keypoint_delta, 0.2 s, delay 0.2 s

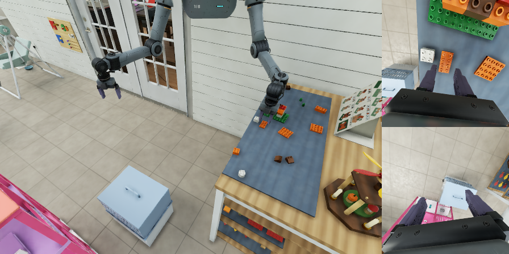R -520 691 1004, 0 100 0, 100 0 -6, 94. L 427 777 853, 0 100 0, 82 0 -57, 43. Base. Camera 1698, -2 70 72, 100 2 0

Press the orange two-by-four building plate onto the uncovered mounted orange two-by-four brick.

R500500500 L500512501499500499499500499 B500500500
